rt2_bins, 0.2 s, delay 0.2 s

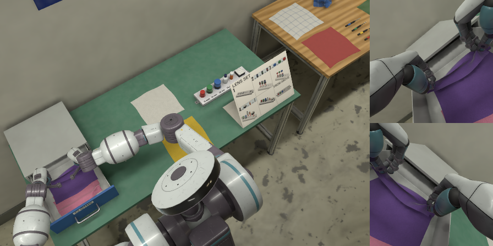R 772 269 90, 15 0 -99, 98 17 15, 0, tips 21 50 153, 30 67 155, 6 66 155. L 771 454 90, 16 0 -99, -98 15 -15, 0, tips 21 -52 152, 30 -69 155, 6 -67 153. Base. Camera -260 201 1742, 46 -27 -85, -57 -82 -5

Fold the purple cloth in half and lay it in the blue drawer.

0 118 128 122 127 130 128 255 127 129 128 128 128 128 128 128 128 117 127 122 128 130 128 254 128 126 127 128 129 128 128 128 128 128 128 128
